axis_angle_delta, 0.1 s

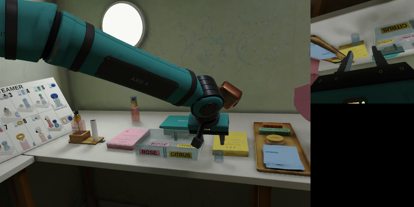R 36 -685 845, 32 -53 -79, 86 51 0, 54. Camera -427 -98 1168, 75 -61 -25, -64 -76 -9

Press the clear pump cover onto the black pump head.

position: -1.7 -0.6 -1.0; rotation: -0.59 -0.29 -0.76 1.6
